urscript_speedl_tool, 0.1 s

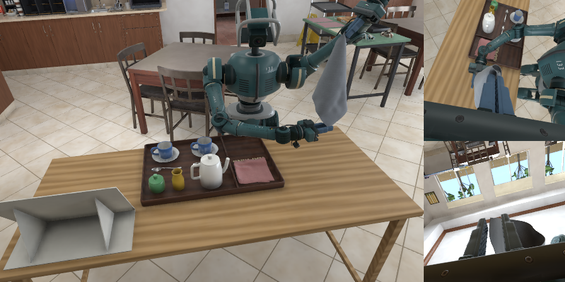R 483 658 1064, 98 -5 21, -21 0 98, 23. L 504 283 1117, -63 77 -12, -19 0 98, 2. Base. Camera 863, -2 56 83, 100 4 0

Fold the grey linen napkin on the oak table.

speedl(in_tool([0.008, 0.000, 0.014, 0.00, 0.00, 0.00]), a=5) # right
rq_move(205) # right
speedl(in_tool([0.000, 0.000, 0.000, 0.00, 0.00, 0.00]), a=5) # left
rq_move(245) # left
set_base([0.000, 0.000, 0.00])
